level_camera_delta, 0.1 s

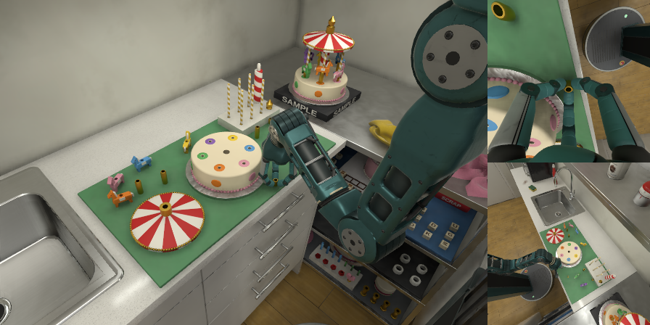R 104 620 632, 0 100 0, 2 0 -100, 11, tips 0 -14 152, 12 7 153, -12 7 153. Base. Camera 654, 2 66 75, 100 -2 0

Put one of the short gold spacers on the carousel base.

R498479501500498500489t500505498i493495496m507495496
